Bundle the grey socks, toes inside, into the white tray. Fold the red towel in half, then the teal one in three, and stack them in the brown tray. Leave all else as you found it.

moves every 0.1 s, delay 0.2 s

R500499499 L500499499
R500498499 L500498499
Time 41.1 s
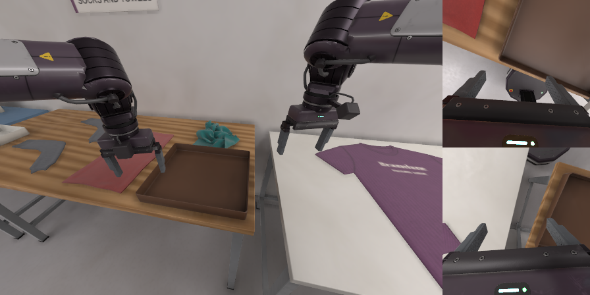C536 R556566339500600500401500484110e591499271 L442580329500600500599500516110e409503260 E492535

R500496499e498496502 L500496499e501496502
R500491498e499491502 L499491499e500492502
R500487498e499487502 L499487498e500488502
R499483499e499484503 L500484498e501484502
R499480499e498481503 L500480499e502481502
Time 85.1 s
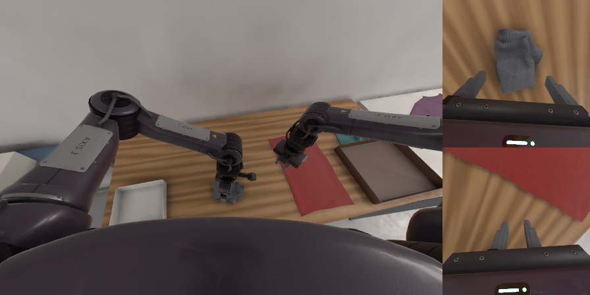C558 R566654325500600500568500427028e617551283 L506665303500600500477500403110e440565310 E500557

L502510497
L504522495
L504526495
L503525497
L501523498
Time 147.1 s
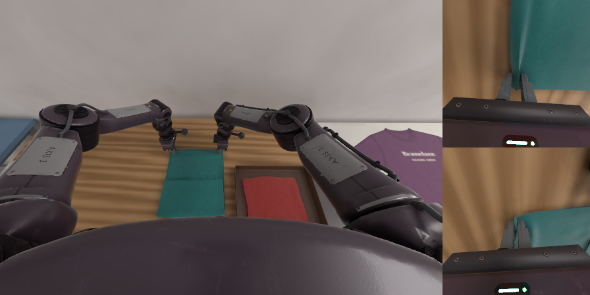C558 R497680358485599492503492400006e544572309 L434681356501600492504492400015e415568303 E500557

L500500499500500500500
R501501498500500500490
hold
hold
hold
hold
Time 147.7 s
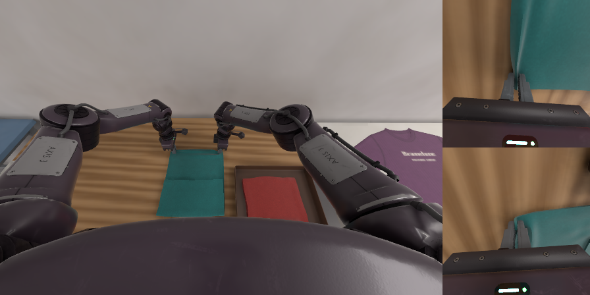C558 R497680358485598491503492400005e544572309 L434681356500600492504492400008e415568303 E500557

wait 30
R502489488502500497500 L500487490502500500500e486488497
R502474478503500494500 L501472480503500500500e470474490
R501462470504500493500 L501460472505500500500e461472483
R501456465505499492500 L502456466505500500500
R502458461506499493500e517470503 L502457462506500500500
R502464458506500495500e515473501 L502463459506500501500
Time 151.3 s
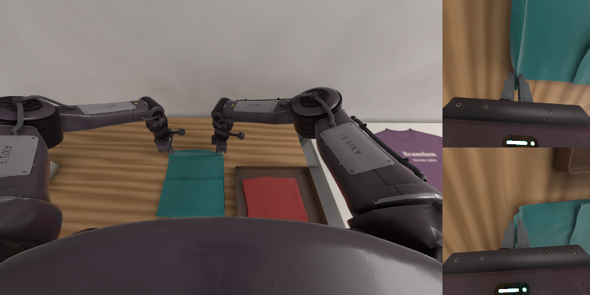C558 R497668347493600497503497400003e554563311 L435668346500600497504497400006e403559297 E500557

R502471455506500497500 L502470456506500501500
R502478453507500499500 L502477454506500500500
R501488450507500500500 L502488450507500501500
R502498447508500500500 L502499448507500503500
R501510448508500500500e488508501 L502510449506500503500e488506480
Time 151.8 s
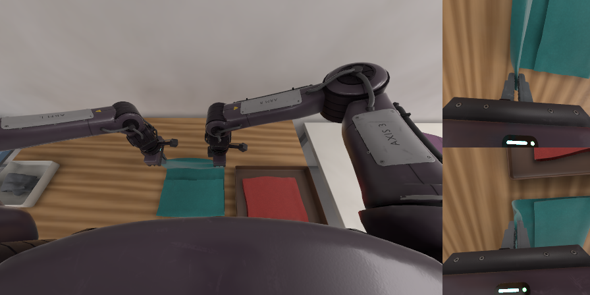C558 R498652324499599510503510401003e564550313 L436651324499600510504510401006e384551279 E500557

R501520451507500500500e479514502 L503519452506500504500e494509489
R501526458506500500500 L502525459505501504500e497515493
R501527465505500500500 L501527466503501504500e497520495
R501530470504500500500 L502529470503500503500e501522495
R501532473504500500500 L502531473503500503500e501522496
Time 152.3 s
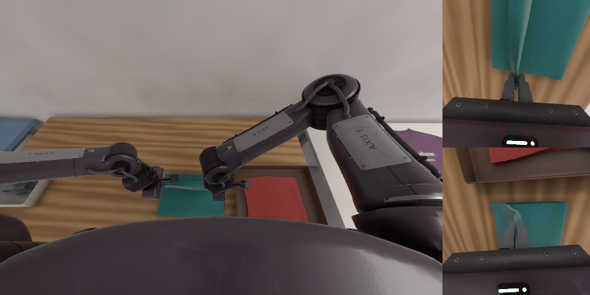C558 R499660299499597523503523403003e558556314 L437660299493598521502521402006e378555269 E500557

R502530476504500500500 L501529476502501503500e502520496
R501524480503500500522 L501525480502501503519e501519494
R501514488502500500500 L501514488502500502500e500512495
L501504495
hold
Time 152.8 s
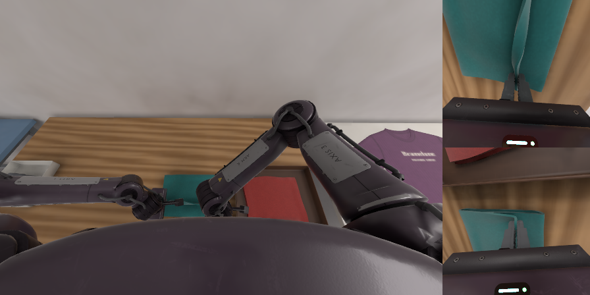C558 R499676286499596529503529404003e546570310 L437676286487596525500525403006e378567266 E500557

L501499500
hold
hold
hold
hold
hold
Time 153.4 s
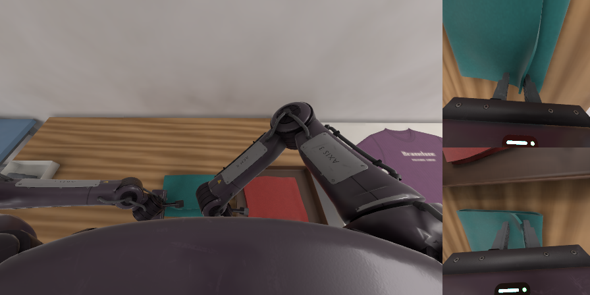C558 R499676286499595530503530405025e545571310 L437676286487596525500526403025e378568266 E500557

R499500500
hold
hold
hold
R501493493497500500518 L502493491495500499518
R501486487494500500535 L502487483490499498535
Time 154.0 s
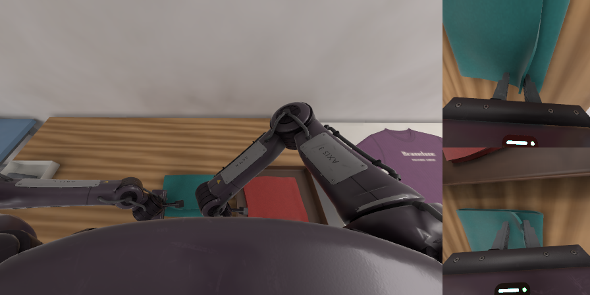C558 R498676286499595530503530405025e545571310 L437676286487596525500526403025e378568266 E500557

R501484486494500500500 L501485481489499499500
R502486487494500500500 L501486482490499499500
R501492492 L501491489
hold
hold
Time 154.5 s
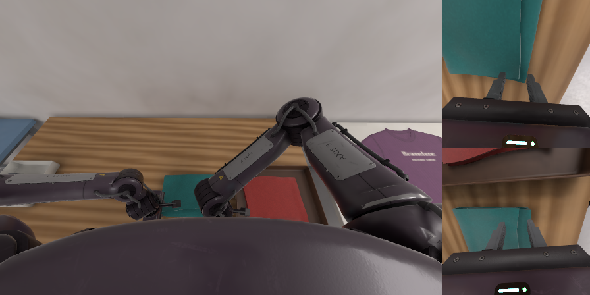C558 R499670281499598520503520402046e548569311 L438670278490599510502510401046e378566265 E500557

hold
hold
L501499499
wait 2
R502510502497500500514 L499510503502499501514
R503521506495500500516 L497521506503498501516
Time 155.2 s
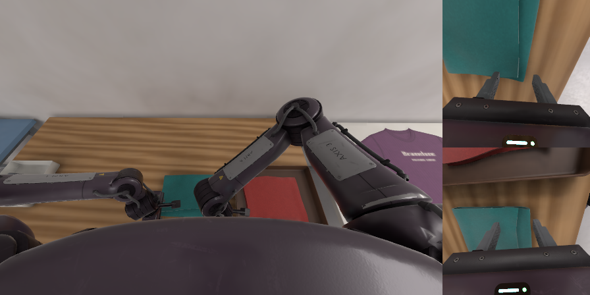C558 R499670280499598520503520402060e548569311 L438669278490599509502510400060e378566265 E500557

R503524505496500500500 L498523504503499498500
R501520502 L499519501502500495500
R500511499499500501500e501503499 L499511499
L500503499
hold
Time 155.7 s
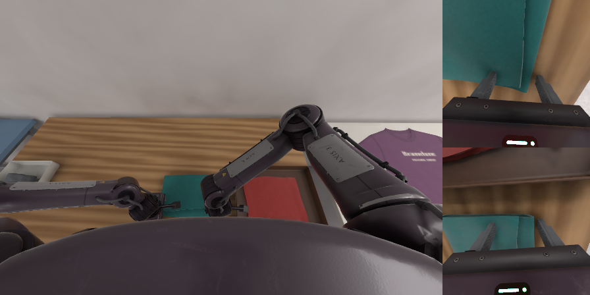C558 R499680282500599514503514401076e551573310 L436679280493599513504513401076e377568262 E500557

R501501499500500500460 L501500499500501500460
R501501499500500500460 L501500499500500500460
R501501499500500500460 L501500499500500500460
L501500499500500500460
R501500498500500500490 L500500499500500500490
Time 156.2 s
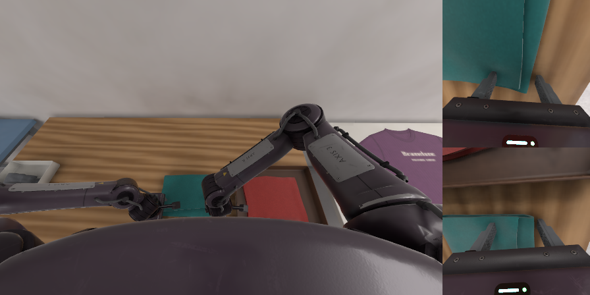C558 R499680283499599514503514401068e551572310 L436680280493599513504514401064e377568262 E500557

R501500498500500500490 L500500498500500500490
R501500499500500500490 L500500497500500500490
R501500499500500500490 L500501498500500500490
R501501499500500500490 L501500500500500500490
R502501498499500500490 L501500500500500500490
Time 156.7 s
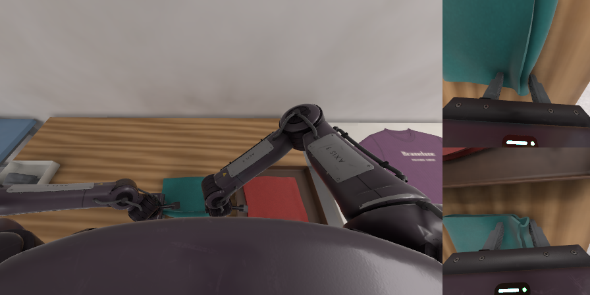C558 R499680283499599515503515401039e551573311 L436680280494599514504514401047e376568261 E500557

R502500499499500500490 L501500499499500500490
R501501499500500500490 L501500499499500500490
R501501499500500500490 L501500499500500500490
R502501498499500500490 L500501499500500501490
R502501498499500500490 L500501497500500501490
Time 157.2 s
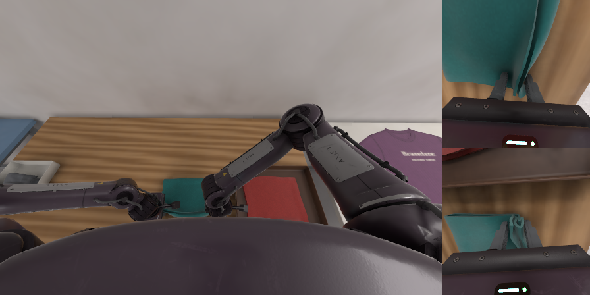C558 R499680283499599515503515401028e551573310 L437680281494599514504514401027e376568261 E500557

R502501499499500500490 L500501498499500500490
R502501499500500499490 L500501498499500500490
R501501498500500499490 L500501498500500500490
R501501499499500500490 L500501498500500500491
R501501499499500500490 L500501498499500500490
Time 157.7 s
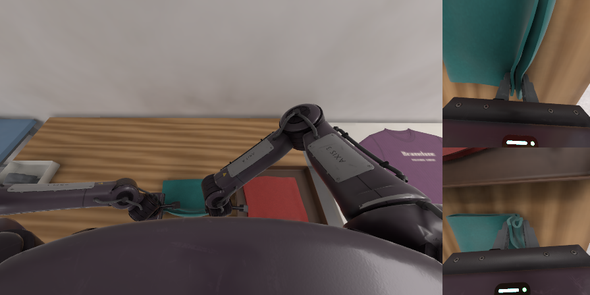C558 R499680283499599515504515401023e551573311 L436680281493599514504514401019e376568261 E500557

hold
R502502499500500500491 L500501498499500500492
R502502499500500500491 L500502498499500500493
R502502499500500500491 L501502498500500501493
L500502497500500501493
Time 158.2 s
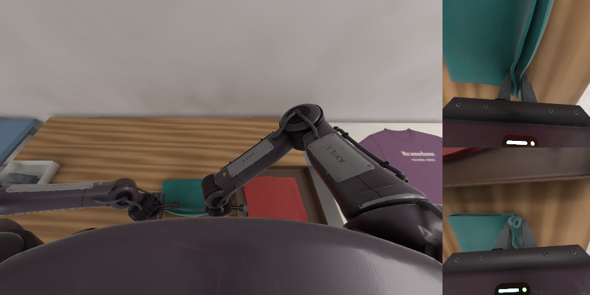C558 R499679283499599514504514401018e551573311 L436679281494599514504514401014e376567261 E500557

R502502499499501500492 L500502497499500500493
R502502499499501500492 L500502498499500500493
R502503499500500500492
hold
hold
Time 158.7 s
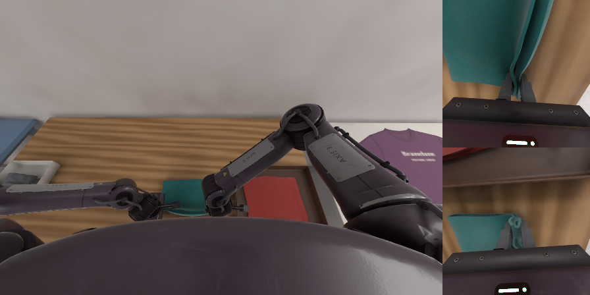C558 R499679283499599514503514401014e551572311 L436679281493599514504515401013e376568261 E500557

hold
hold
R501489507500501499500 L501488506499501501500
R501473515501501499500 L501473515499502502500e502491510
R502462521503501500494 L503463523500502503494
R504456523503501500494e512468506 L505456526501501503495
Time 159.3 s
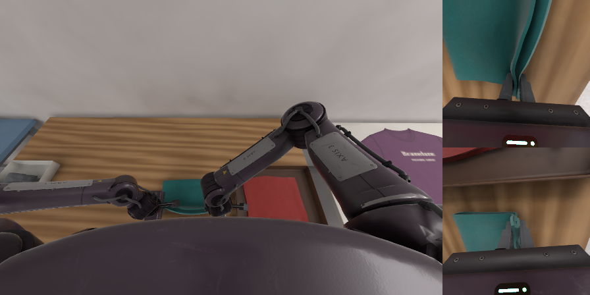C558 R499676285499599515503515401011e552571311 L437675283493599514503514401011e376567262 E500557

R508454524502501500494e518464505 L509454527500501501495
R512456524501501500500e525466503 L514455526499501498500
R518458525500501500500e529458498 L519457526499501495500
R524460526499501500500e533455494 L524460527499500493500
R530465526498500500500e541464489 L530464526499500492500
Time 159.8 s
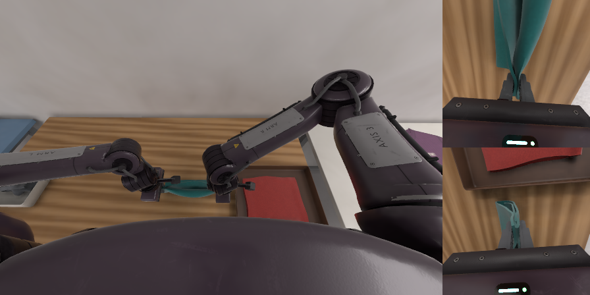C558 R503652298499598518502518402010e561554313 L441652297494599514501514401010e378560269 E500557

R536471524498500500500 L536470524499500492500e513485524
R542477522498500499500 L543477522500500493500e521485532
R547485520498500499500 L548484519500499495500
R550492517498500499500 L550491516501499496500e536487539
R551496515498499499500 L551496514502499497500e542487538
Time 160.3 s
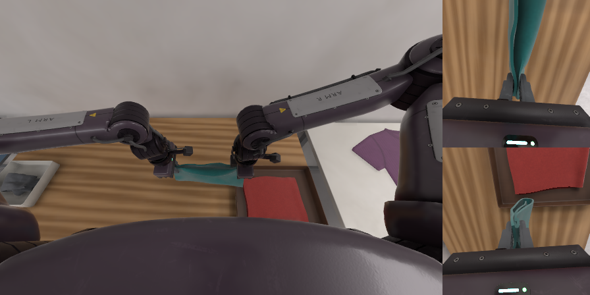C558 R521636312500599514502514401010e585536307 L459636311507599512503512401010e385551281 E500557

R552498514498499498500 L551498513503499499500
R552499513 L552498512503499499500
R551499514499499499500 L552498512503499498500
R551499514498499498500 L551499512503499498500
R551499514498499498500 L550499513503499498500e549501518
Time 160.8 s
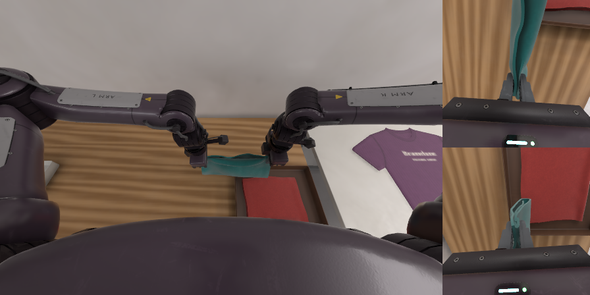C558 R549634321502599511503511401010e609536291 L487634320510598516505515401010e407547301 E500557

R551499514498499498500 L550499513503499499500e550498514
R551499514 L550499512503499499500
R549498513498499499500 L548499512503499498500
R542498511498499498500 L541498511
R531499509 L531498508502499499500
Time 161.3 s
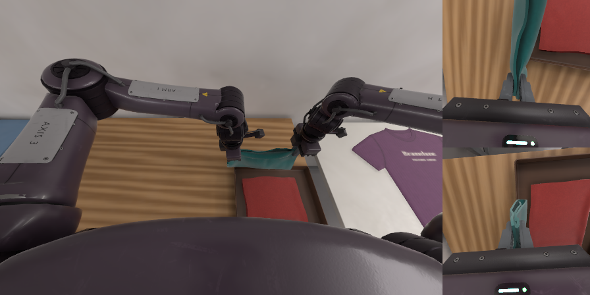C558 R577634330503600508505508400010e621539275 L515634328511597520507519402010e434548310 E500557

R516498504 L516498504502499499500
R504498500
hold
hold
R499499499499500500500
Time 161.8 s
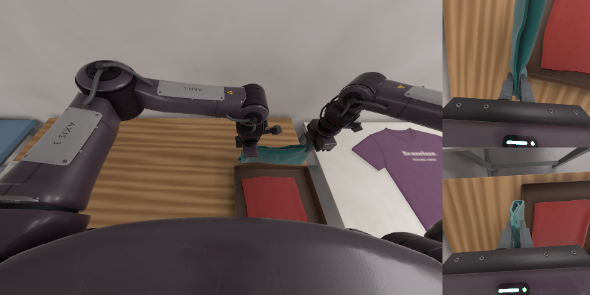C558 R588634334505600507506506400010e623541271 L526634331512597522508521403010e446549311 E500557

hold
hold
hold
R498499498
hold
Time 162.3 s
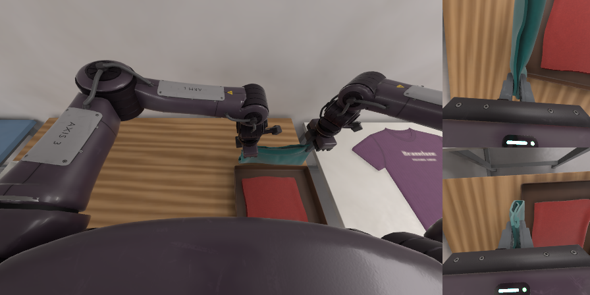C558 R588634334505600506506506400010e623541271 L527634331512597522508521403010e446549311 E500557

L498499499
hold
hold
hold
hold
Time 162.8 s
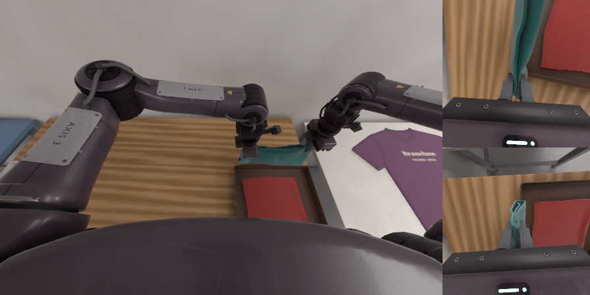C558 R588634334505600506506506400010e623541271 L526634331512597522508521403010e446549311 E500557

hold
hold
hold
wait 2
R500506484500499496500 L500506484502499500500
R500514469500498492500 L501514467504499500500e512499500
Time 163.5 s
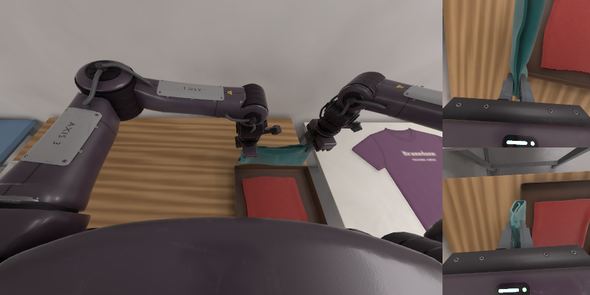C558 R588634334505600506506506400010e623541271 L526634331512597522508521403010e446549311 E500557

R501519458500498490500 L501519456505499501500e518495498
R502521453500498489500 L502521452505499501500e523504497
R502524453500498489500e501508499 L501524453503499502500e526515496
R501525457500498490500 L501526456e525518495
R500527461499499492500e500511503 L501528460498500503500e525518495
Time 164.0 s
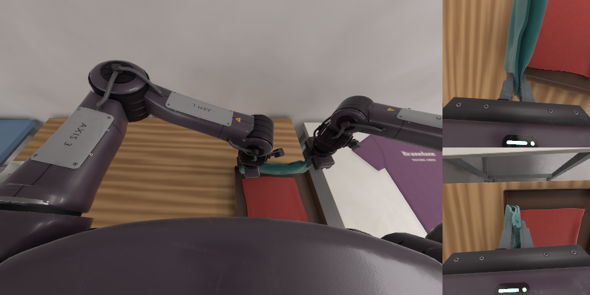C558 R590642318518598507509506401010e626544267 L528642314511595528509527404010e453549311 E500557

R500528464498499494500e501521501 L500529464495500504500
R501529465499499495500e500519501 L500529466494500504500
R501530466499499496500e499521499 L501530466494500503500
R500530470501499497500e502522493 L501530469494500502500e509529493
R500529474502499499500e503521486 L500529474493500501500
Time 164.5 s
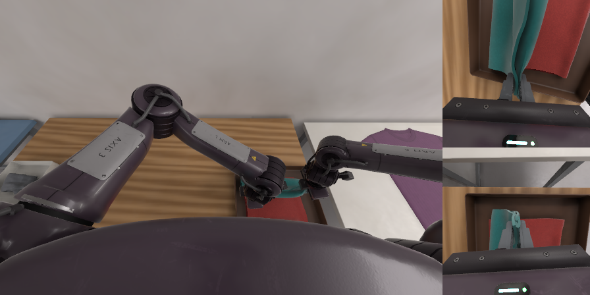C558 R591658297532595507512503401010e626552268 L529658293505597523508522403010e466561308 E500557

R499527479503499501500e507515479 L499527478494500499500
R499523483505499502522e506509477 L499523482495501498522e495522494
R500513490e504504484 L499514489e494517496
L499504496498500499500
hold
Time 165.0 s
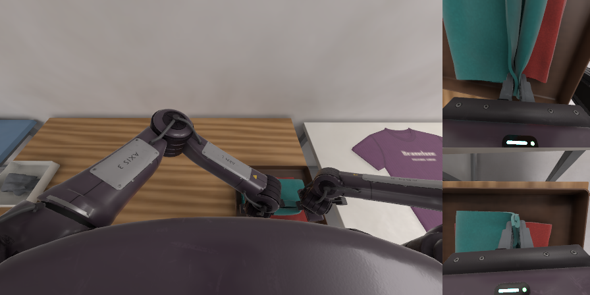C558 R591674284533594512513508401010e628562261 L530674280504599513507513401010e468574304 E500557

R498499500500500500500
hold
hold
hold
hold
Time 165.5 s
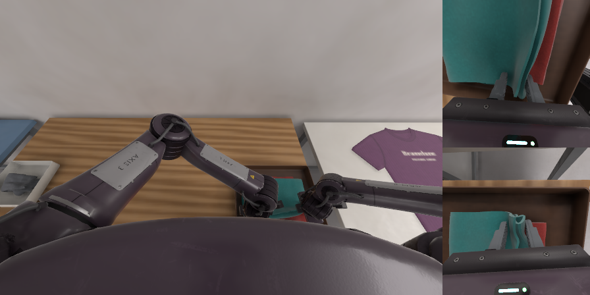C558 R592675284533594513513509401032e628562259 L530675280505599511508511401032e467576304 E500557

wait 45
R498499499
R497499499
hold
hold
hold
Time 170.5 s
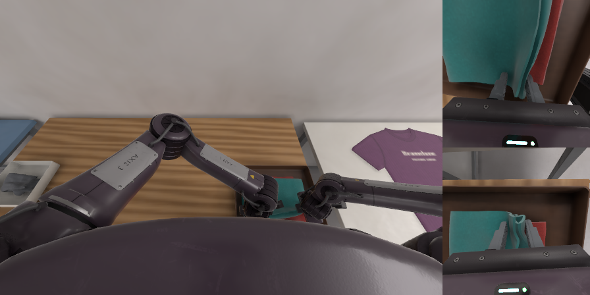C558 R591674284533594513513509401032e628562260 L530675280505599511508511401032e467576304 E500557

R498490493495501500500 L499490492498500502500
R498479488489502500506 L497479487496500503507
R499469492487502501500 L489470490496500502500e495486506
R500464501488502503518 L479465497498499502518e489471512
R500465514492503504500 L469466508501499500500e480459515
R500469525496502506527 L462470518503500498511e467457515
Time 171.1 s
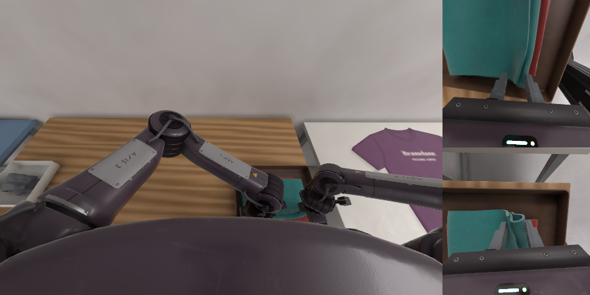C558 R591669281532595503512499401032e628560261 L529669276502600507507507400032e466572306 E500557

R499471530498502507500 L459472522503500498500e461456512
R499471531499502506511e501487502 L459472522503500498512e458457506
R500471531499501506500e499482506 L459472522504500497500e452464501
R500472530499501506508e497481507 L460473522504500497507
R499476525499502506500e497484508 L465477519503500498500
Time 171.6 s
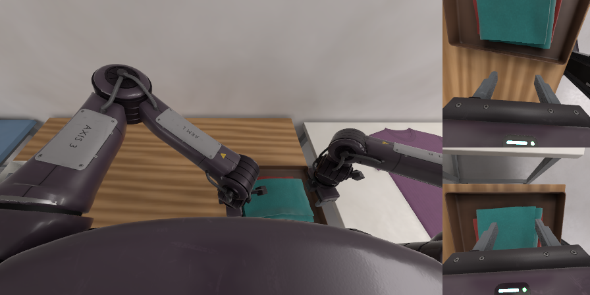C558 R591650293521597491509489401072e629554259 L508650285505599511508511401073e448549311 E500557

R499480519500501504500e497487507 L473481514503500499500
R500489510500500502500 L485490507
L496497501
hold
hold
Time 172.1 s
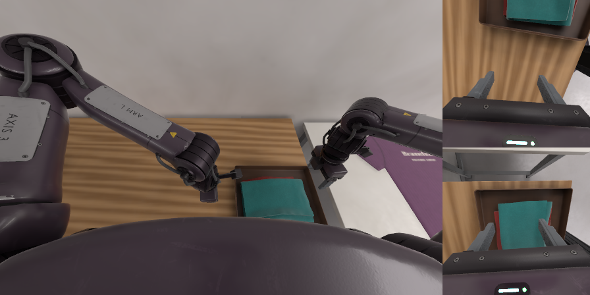C558 R591638306512599489508488401080e629547261 L493639294508598517509516402080e427538308 E500557

hold
hold
hold
hold
hold
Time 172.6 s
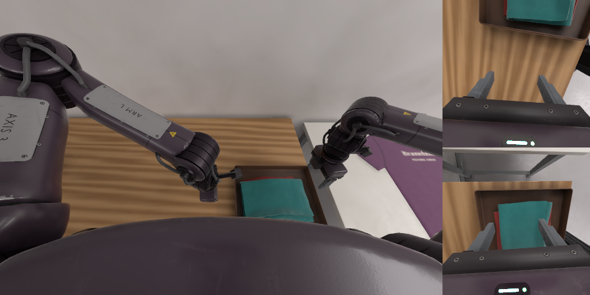C558 R591639306512599489508488401080e628547262 L493639294508598517509516402080e426538308 E500557

hold
hold
hold
hold
hold
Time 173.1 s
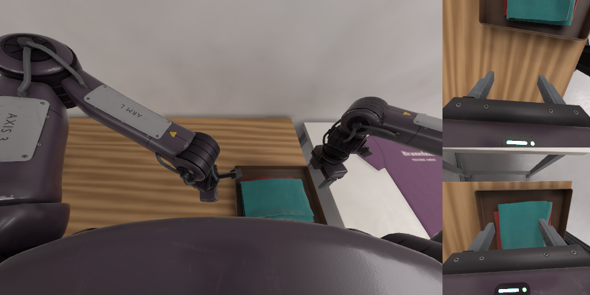C558 R591639306512599489508488401080e628547262 L493639294508598517509516402080e426538308 E500557

hold
R499499499
hold
hold
hold
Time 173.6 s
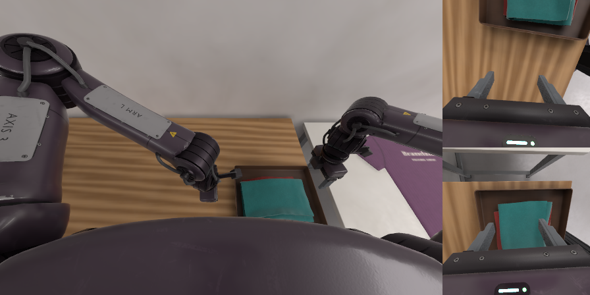C558 R591639306512599489508488401080e628547262 L493639294508598517509516402080e426538308 E500557

done
